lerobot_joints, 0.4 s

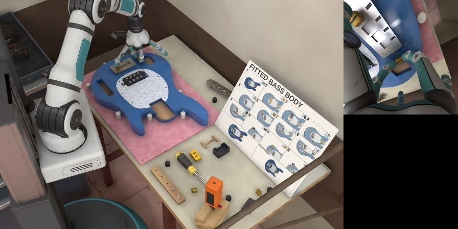R joints -51 45 84 0 50 35, 444 483 63, 0 0 -100, 96 29 0, 158, tips 0 -119 127, 16 -5 147, 69 95 129, -69 95 129, -17 -5 147. Torso joints 665. Base. Camera 107 -1004 1354, 21 64 -74, 94 -33 -2
{"j1.pos": -51.5, "j2.pos": 45.2, "j3.pos": 84.4, "j4.pos": -0.1, "j5.pos": 50.2, "j6.pos": 34.6, "grip.pos": 100, "thumb_x.pos": 0.0, "thumb_y.pos": -119.1, "thumb_z.pos": 126.6, "index_x.pos": 16.2, "index_y.pos": -5.0, "index_z.pos": 147.1, "middle_x.pos": 69.1, "middle_y.pos": 95.2, "middle_z.pos": 129.2, "ring_x.pos": -69.0, "ring_y.pos": 95.1, "ring_z.pos": 129.2, "little_x.pos": -16.7, "little_y.pos": -5.4, "little_z.pos": 146.7, "t1.pos": 665.1, "forward.pos": 0.0, "left.pos": 0.0, "turn_left.pos": 0.0}

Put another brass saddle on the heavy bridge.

{"j1.pos": -51.7, "j2.pos": 44.0, "j3.pos": 85.4, "j4.pos": -0.1, "j5.pos": 50.6, "j6.pos": 35.3, "grip.pos": 100, "thumb_x.pos": 0.0, "thumb_y.pos": -119.7, "thumb_z.pos": 126.6, "index_x.pos": 11.5, "index_y.pos": -4.6, "index_z.pos": 147.9, "middle_x.pos": 68.5, "middle_y.pos": 94.8, "middle_z.pos": 129.8, "ring_x.pos": -68.9, "ring_y.pos": 94.9, "ring_z.pos": 129.3, "little_x.pos": -13.7, "little_y.pos": -4.4, "little_z.pos": 146.7, "t1.pos": 665.1, "forward.pos": 0.0, "left.pos": 0.0, "turn_left.pos": 0.0}
